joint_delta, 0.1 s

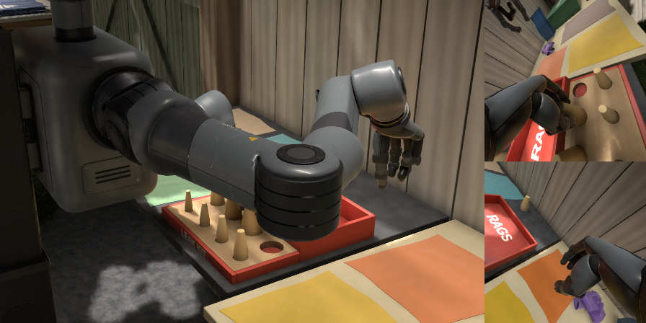R joints 17 88 -17 133 70 -58 34, 518 -259 236, 0 0 -100, 94 35 0, 34, tips 17 21 124, 26 72 125, 6 72 125, -13 40 67. L joints 24 49 -57 137 32 -66 19, 395 13 84, 4 4 -100, -50 87 1, 25, tips 17 -26 123, 25 -68 124, 6 -66 124, -14 -43 56. Torso joints 666. Base. Camera -249 -1027 722, 47 79 -40, 86 -51 0

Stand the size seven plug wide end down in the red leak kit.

Rt499499500i500500500r500500500 L495500497498494505499486t501489497i500506499m500505498r500500500
